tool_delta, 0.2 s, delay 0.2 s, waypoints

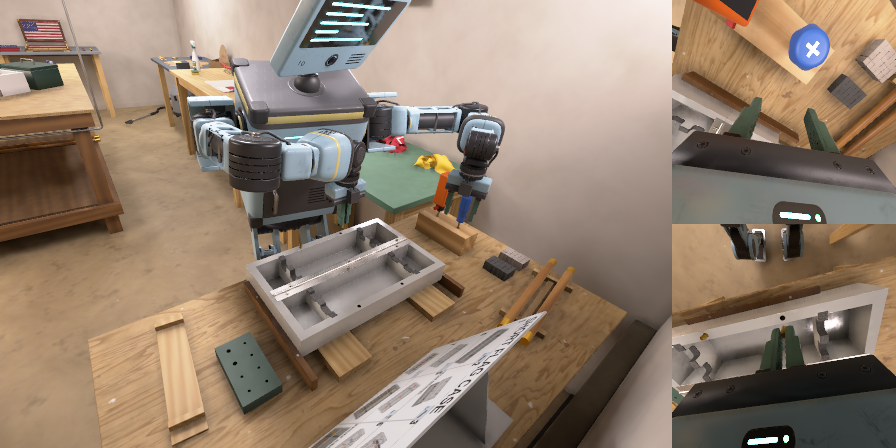R 53 516 829, 1 100 0, 81 -1 59, 6. L 396 484 847, -1 100 0, 86 0 -50, 60. Base. Camera 643, 3 54 84, 100 -6 0

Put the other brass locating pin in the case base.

R501499502500500500494 L500500500 B500500500
